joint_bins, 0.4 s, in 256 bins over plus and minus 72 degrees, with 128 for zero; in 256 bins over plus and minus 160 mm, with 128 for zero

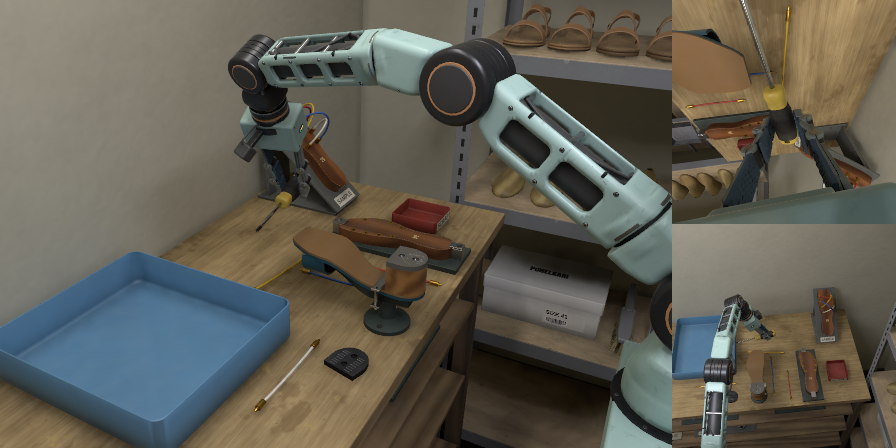R joints 9 53 0 47 -26 73 77, 702 -224 196, 8 -44 -90, 98 18 0, 33. Torso joints 359. Base. Camera 122 684 657, 42 -79 -45, -88 -47 0

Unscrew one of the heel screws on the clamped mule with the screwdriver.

128 127 128 129 128 128 128 51 128 124 134 128
